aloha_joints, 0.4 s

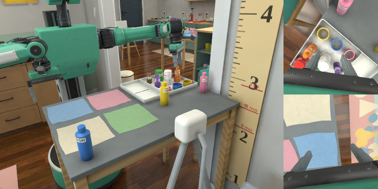R joints 91 54 -80 126 -83 98 -107, 451 -219 132, 0 0 -100, 0 -100 0, 110. L joints 101 79 -90 108 90 -98 56, 507 490 151, 6 7 -100, 46 -89 -3, 58. Torso joints 519. Base. Camera 1374 -317 489, -77 49 -41, 55 83 -5
[1.757, 1.380, -1.564, 1.889, 1.574, -1.715, 0.978, 0.53, 1.580, 0.945, -1.391, 2.206, -1.456, 1.717, -1.871, 1.00, 0.519, 0.000, 0.000, 0.000]

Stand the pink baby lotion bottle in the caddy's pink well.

[1.738, 1.299, -1.558, 1.785, 1.507, -1.710, 1.224, 0.56, 1.580, 0.945, -1.392, 2.207, -1.456, 1.717, -1.870, 1.00, 0.519, 0.000, 0.000, 0.000]
